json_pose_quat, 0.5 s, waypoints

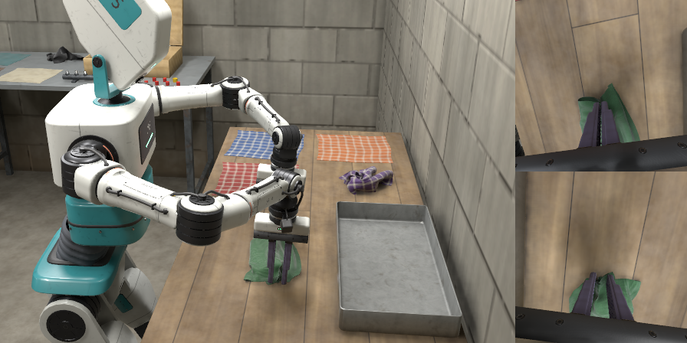R 471 -160 14, -6 1 -100, -99 9 6, 22. L 468 55 47, -11 1 -99, 99 -9 -11, 4. Base. Camera 432 -1441 876, -1 91 -41, 100 1 0
{"right": {"position": [0.471, -0.160, 0.014], "rotation": [0.019, 0.673, -0.739, -0.022], "gripper": 0.022}, "left": {"position": [0.468, 0.055, 0.047], "rotation": [0.041, -0.738, -0.672, 0.036], "gripper": 0.004}, "base": [0.000, 0.000, 0.000]}

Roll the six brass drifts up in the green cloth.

{"right": {"position": [0.469, -0.160, 0.014], "rotation": [0.026, 0.673, -0.739, -0.031], "gripper": 0.013}, "left": {"gripper": 0.006}}
